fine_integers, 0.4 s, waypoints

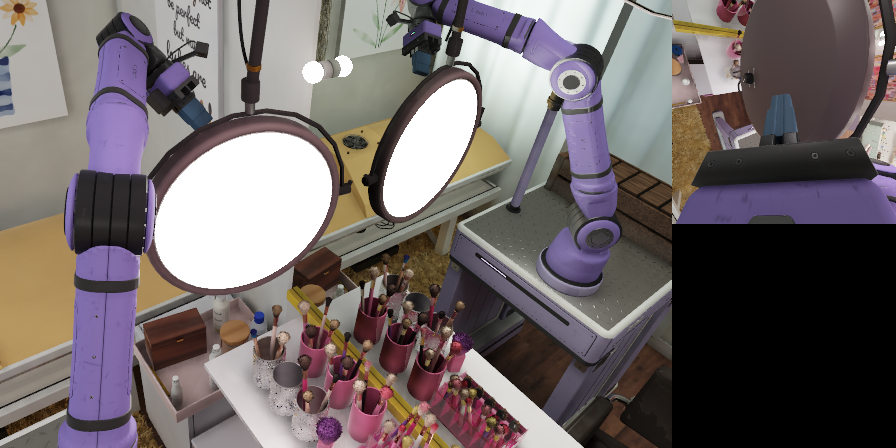R 635 339 1515, 44 -61 -66, 7 -71 70, 0. Camera 196 -520 2050, 55 56 -62, 78 -62 12
63461,33909,151538,23209,3040,5108,0

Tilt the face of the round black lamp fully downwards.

63660,32705,148374,22739,-2798,5672,0
